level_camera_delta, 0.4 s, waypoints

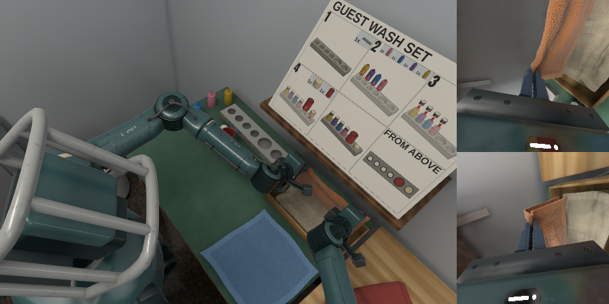R 378 775 353, 67 54 52, -43 84 -32, 4. L 259 774 507, 67 53 52, -42 85 -32, 4. Base. Camera 939, 3 81 59, 100 -4 0

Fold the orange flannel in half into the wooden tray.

R528510522502500497496 L528510522502500497496 B500500500
